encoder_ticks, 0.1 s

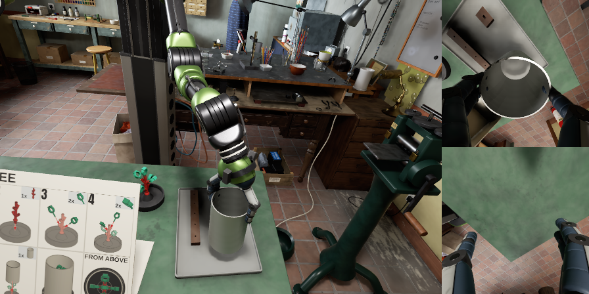R joints 0 65 13 13 -115 19, 701 -196 203, 1 0 -100, 95 -31 1, 126, tips 0 -75 146, 12 74 147, -12 74 147. L joints 33 41 54 -22 -62 -144, 638 621 176, -1 0 -100, 44 90 0, 91, tips 0 54 145, 12 -54 147, -12 -54 147. Torso joints 783. Base. Camera 1060 661 631, -82 -16 -56, -25 97 9
2047,2787,2191,2192,740,2269,126,0,-75,146,12,74,147,-12,74,147,2419,2516,2668,1795,1345,406,91,0,54,145,12,-54,147,-12,-54,147,783,0,0,2048

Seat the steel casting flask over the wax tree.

2048,2786,2191,2192,739,2269,126,0,-75,146,12,74,147,-12,74,147,2385,2459,2828,1811,1235,366,77,0,18,141,12,-25,145,-12,-24,145,783,0,0,2048
